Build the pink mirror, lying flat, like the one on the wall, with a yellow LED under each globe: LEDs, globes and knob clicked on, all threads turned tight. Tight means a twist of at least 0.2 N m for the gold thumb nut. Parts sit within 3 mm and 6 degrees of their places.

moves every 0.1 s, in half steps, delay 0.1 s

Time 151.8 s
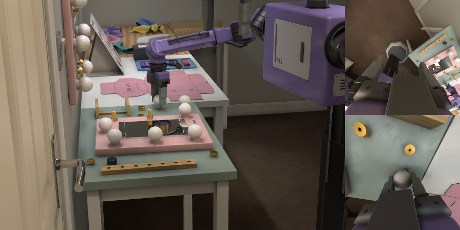C518 R485656780500600500446500584046e567586774 L531553575500600500427500568094e605516539

R496400462500498500500
R490402435500494500500
R486426407500490500500e483484502
R481452387500486500500e475484500
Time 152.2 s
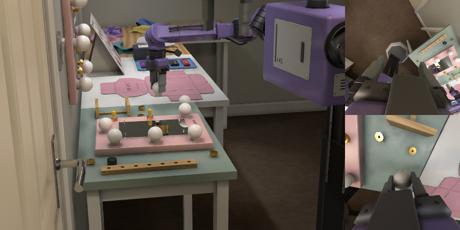C518 R484640772499600500444500583046e568583775 L531553575500600500427500568094e605516539

R480478373501484498500
R478490366498482499500
R481498364498482499500
R480502366498482499500
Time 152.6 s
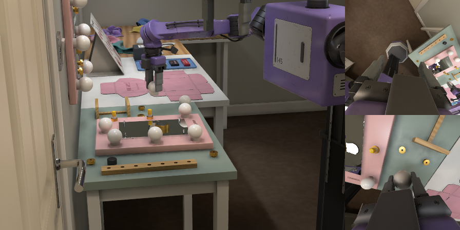C518 R481637752500600500436500577046e562579775 L531553575500600500427500568094e605516539

R483508371498484499500
R484516384498486499500
R488526414
R492532446
